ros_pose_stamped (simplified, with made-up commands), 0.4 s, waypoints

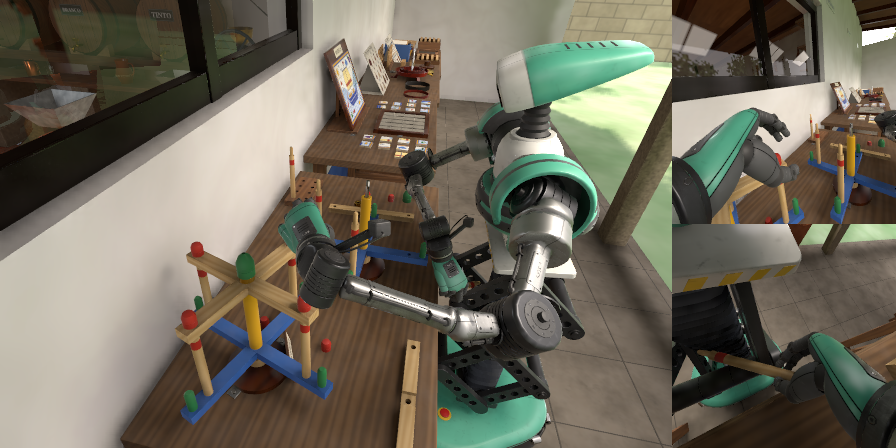R 160 107 9, 1 -41 -91, -64 70 -32, 11, tips 15 35 123, 24 61 124, 6 61 125, -10 41 57, -21 41 52. L 467 385 355, -1 -76 -65, -68 48 -56, 46, tips 15 -17 124, 24 -77 126, 6 -78 125, -10 -40 66, -22 -39 59. Base. Camera 317 978 774, 17 -81 -56, -98 -22 2
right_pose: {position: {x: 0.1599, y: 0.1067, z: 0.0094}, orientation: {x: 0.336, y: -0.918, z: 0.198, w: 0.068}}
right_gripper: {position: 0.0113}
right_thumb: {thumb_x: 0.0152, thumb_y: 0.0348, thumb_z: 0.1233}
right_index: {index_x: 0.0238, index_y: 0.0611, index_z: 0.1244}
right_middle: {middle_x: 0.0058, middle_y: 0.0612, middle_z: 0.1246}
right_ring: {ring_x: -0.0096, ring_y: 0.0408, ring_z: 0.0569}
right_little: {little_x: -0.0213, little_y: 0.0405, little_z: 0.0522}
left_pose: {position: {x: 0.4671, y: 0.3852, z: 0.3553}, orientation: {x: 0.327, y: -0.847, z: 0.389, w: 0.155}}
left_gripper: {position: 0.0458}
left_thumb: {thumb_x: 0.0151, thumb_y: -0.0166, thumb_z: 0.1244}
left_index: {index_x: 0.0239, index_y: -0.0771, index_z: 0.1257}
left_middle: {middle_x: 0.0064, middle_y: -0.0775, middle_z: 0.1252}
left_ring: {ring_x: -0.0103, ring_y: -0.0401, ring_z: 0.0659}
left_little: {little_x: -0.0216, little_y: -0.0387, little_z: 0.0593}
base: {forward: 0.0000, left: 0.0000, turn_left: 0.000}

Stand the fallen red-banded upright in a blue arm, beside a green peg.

right_pose: {position: {x: 0.1617, y: 0.1085, z: 0.0188}, orientation: {x: 0.340, y: -0.917, z: 0.198, w: 0.067}}
right_gripper: {position: 0.0000}
right_thumb: {thumb_x: 0.0168, thumb_y: 0.0521, thumb_z: 0.1170}
right_index: {index_x: 0.0225, index_y: 0.0532, index_z: 0.1218}
right_middle: {middle_x: 0.0055, middle_y: 0.0523, middle_z: 0.1209}
right_ring: {ring_x: -0.0101, ring_y: 0.0431, ring_z: 0.0556}
right_little: {little_x: -0.0212, little_y: 0.0412, little_z: 0.0517}
left_gripper: {position: 0.0455}
left_ring: {ring_x: -0.0104, ring_y: -0.0403, ring_z: 0.0659}
left_little: {little_x: -0.0213, little_y: -0.0384, little_z: 0.0593}
base: {forward: -0.0001, left: 0.0000, turn_left: 0.000}
